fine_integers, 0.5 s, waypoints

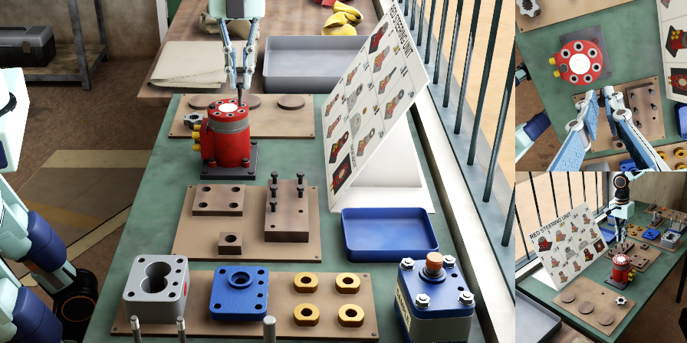R 502 2 1032, -1 0 -100, 97 -24 -1, 12. Base. Camera 314 -1095 1527, 16 83 -53, 98 -21 -2
50245,167,103236,-24697,-19317,93,1172,0,0,0

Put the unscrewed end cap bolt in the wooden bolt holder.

55813,-14510,97723,-29405,-10926,17,703,-14,10,0
